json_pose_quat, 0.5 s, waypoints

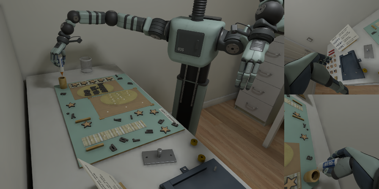R 480 -603 171, 0 0 -100, 100 8 0, 21, tips 13 23 105, 18 56 105, 4 56 105, -10 51 102. L 504 294 347, 0 0 -100, -100 0 0, 81, tips 13 10 103, 18 -89 104, 3 -89 105, -11 -90 102. Base. Camera 1115 298 584, -75 -43 -50, -52 85 5
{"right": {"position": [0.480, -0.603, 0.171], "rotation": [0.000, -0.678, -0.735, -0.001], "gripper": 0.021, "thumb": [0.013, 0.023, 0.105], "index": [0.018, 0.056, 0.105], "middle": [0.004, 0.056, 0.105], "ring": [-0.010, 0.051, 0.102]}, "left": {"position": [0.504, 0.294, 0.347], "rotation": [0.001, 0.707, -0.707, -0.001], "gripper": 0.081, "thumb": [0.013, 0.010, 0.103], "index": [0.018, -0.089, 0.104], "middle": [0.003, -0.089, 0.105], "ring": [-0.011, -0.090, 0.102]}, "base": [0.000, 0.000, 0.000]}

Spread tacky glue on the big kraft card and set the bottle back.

{"right": {"position": [0.470, -0.622, 0.134], "rotation": [0.002, -0.682, -0.731, -0.001], "gripper": 0.006, "thumb": [0.014, 0.032, 0.102], "index": [0.018, 0.050, 0.104], "middle": [0.003, 0.053, 0.105], "ring": [-0.010, 0.052, 0.102]}, "left": {"rotation": [0.001, 0.707, -0.707, 0.000]}, "base": [-0.001, 0.000, 0.000]}
